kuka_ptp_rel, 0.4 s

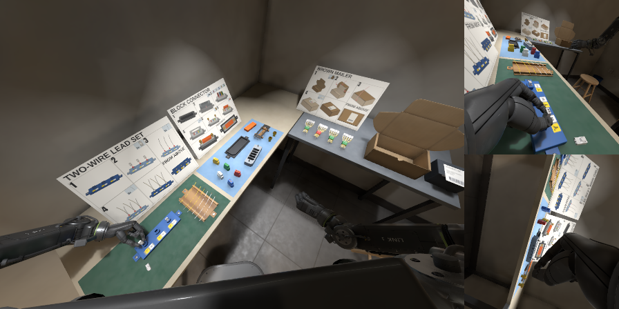R joints 31 79 -101 112 -86 -46 77, 373 -328 80, 85 -26 -46, 32 94 5, 0, tips 13 33 104, 14 43 105, 5 37 61, -8 34 54, -18 33 49. L joints 53 70 -115 77 -8 60 101, 279 318 49, -57 -58 -59, -73 68 3, 2, tips 13 -28 105, 13 -49 105, 5 -37 61, -8 -34 54, -18 -33 49. Torso joints 830. Base. Camera 128 -8 695, 63 -7 -77, -11 -99 0

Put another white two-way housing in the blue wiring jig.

L: PTP_REL {A1 -0.11, A2 -0.13, A3 0.01, A4 -0.05, A5 -0.05, A6 -0.28, A7 -0.01}
L: GRIP(0.0)
